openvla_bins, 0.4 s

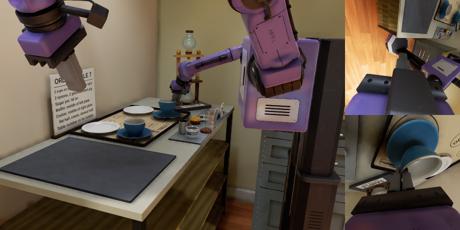R 13 -75 1677, -28 73 62, -92 -2 -40, 8. L -175 -57 558, 13 68 72, 36 -71 61, 0. Base. Camera 464, 2 -96 -26

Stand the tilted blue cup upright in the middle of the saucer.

128 144 132 128 128 128 0 128 128 128 128 128 128 1 128 128 128
